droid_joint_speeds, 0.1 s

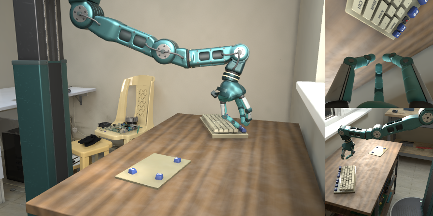R joints 8 61 35 -10 -113 -17, 670 -102 79, 36 -3 -93, 92 14 35, 21, tips 0 -19 152, 17 10 152, -16 9 153. Torso joints 590. Base. Camera 477 -1101 319, -9 98 -19, 100 9 0

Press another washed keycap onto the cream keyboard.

[0.20, 0.02, -0.14, 0.19, 0.00, 1.27, 0.85, 0.000, 0.000, 0.000, 0.000, 0.000, 0.000, 0.000, 0.000, 0.000, 0.000, 0.000, 0.000, 0.00]
